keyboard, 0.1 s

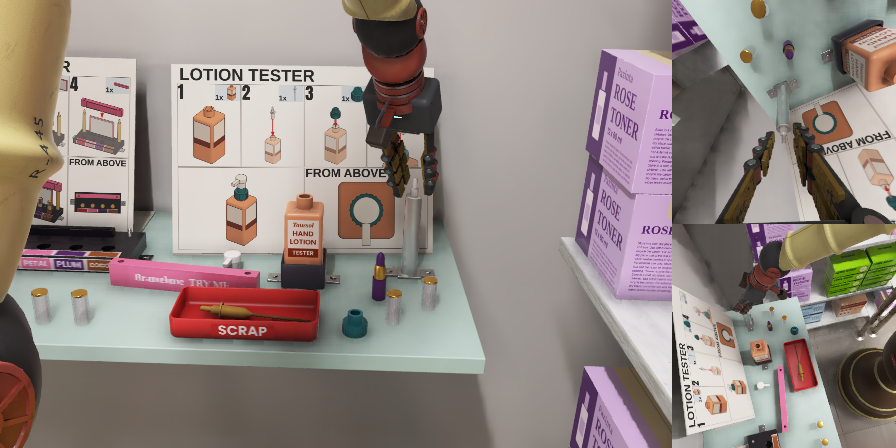R 123 332 979, 21 86 47, -92 0 40, 30. Camera 487, 1 38 92, 100 -2 0

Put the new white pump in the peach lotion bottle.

> x30
